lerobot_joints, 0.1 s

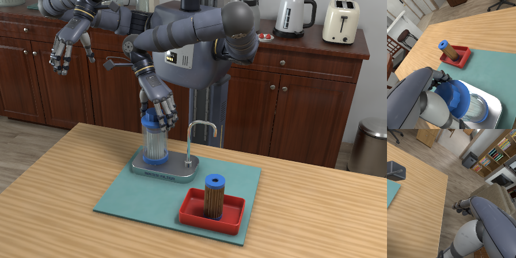R joints 109 36 -76 110 -103 97 -109, 509 -102 310, 0 0 -100, 100 0 0, 96, tips 15 -12 123, 21 106 124, 4 106 125, -13 107 122, -28 104 102. L joints 124 21 -118 111 99 -101 153, 462 145 178, 0 0 -100, -28 -96 0, 92, tips 15 7 125, 21 -100 125, 4 -101 126, -13 -101 122, -28 -99 105. Torso joints 640. Camera 1267 780 760, -73 -45 -51, -54 84 3
{"right_j1.pos": 109.0, "right_j2.pos": 35.7, "right_j3.pos": -76.4, "right_j4.pos": 109.5, "right_j5.pos": -102.8, "right_j6.pos": 97.5, "right_j7.pos": -108.7, "right_grip.pos": 100, "right_thumb_x.pos": 14.9, "right_thumb_y.pos": -12.0, "right_thumb_z.pos": 123.1, "right_index_x.pos": 21.1, "right_index_y.pos": 105.6, "right_index_z.pos": 124.2, "right_middle_x.pos": 3.9, "right_middle_y.pos": 106.3, "right_middle_z.pos": 125.3, "right_ring_x.pos": -12.5, "right_ring_y.pos": 106.7, "right_ring_z.pos": 121.6, "right_little_x.pos": -28.1, "right_little_y.pos": 104.3, "right_little_z.pos": 102.2, "left_j1.pos": 124.4, "left_j2.pos": 21.0, "left_j3.pos": -117.5, "left_j4.pos": 111.0, "left_j5.pos": 99.5, "left_j6.pos": -100.8, "left_j7.pos": 152.6, "left_grip.pos": 96, "left_thumb_x.pos": 15.4, "left_thumb_y.pos": 6.9, "left_thumb_z.pos": 124.6, "left_index_x.pos": 21.1, "left_index_y.pos": -100.2, "left_index_z.pos": 125.4, "left_middle_x.pos": 3.7, "left_middle_y.pos": -100.9, "left_middle_z.pos": 125.6, "left_ring_x.pos": -12.7, "left_ring_y.pos": -101.0, "left_ring_z.pos": 122.0, "left_little_x.pos": -27.9, "left_little_y.pos": -99.3, "left_little_z.pos": 105.0, "t1.pos": 640.4}

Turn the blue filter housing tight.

{"right_j1.pos": 109.1, "right_j2.pos": 35.6, "right_j3.pos": -76.4, "right_j4.pos": 109.6, "right_j5.pos": -102.8, "right_j6.pos": 97.5, "right_j7.pos": -108.6, "right_grip.pos": 100, "right_thumb_x.pos": 14.9, "right_thumb_y.pos": -12.0, "right_thumb_z.pos": 123.1, "right_index_x.pos": 21.1, "right_index_y.pos": 105.6, "right_index_z.pos": 124.3, "right_middle_x.pos": 3.9, "right_middle_y.pos": 106.3, "right_middle_z.pos": 125.3, "right_ring_x.pos": -12.6, "right_ring_y.pos": 106.7, "right_ring_z.pos": 121.6, "right_little_x.pos": -28.2, "right_little_y.pos": 104.3, "right_little_z.pos": 102.2, "left_j1.pos": 125.1, "left_j2.pos": 23.8, "left_j3.pos": -116.8, "left_j4.pos": 116.0, "left_j5.pos": 93.3, "left_j6.pos": -97.9, "left_j7.pos": 144.4, "left_grip.pos": 74, "left_thumb_x.pos": 15.4, "left_thumb_y.pos": -4.1, "left_thumb_z.pos": 124.6, "left_index_x.pos": 21.1, "left_index_y.pos": -88.2, "left_index_z.pos": 125.4, "left_middle_x.pos": 3.7, "left_middle_y.pos": -89.9, "left_middle_z.pos": 125.6, "left_ring_x.pos": -12.7, "left_ring_y.pos": -90.0, "left_ring_z.pos": 122.0, "left_little_x.pos": -27.9, "left_little_y.pos": -88.3, "left_little_z.pos": 109.0, "t1.pos": 640.3}
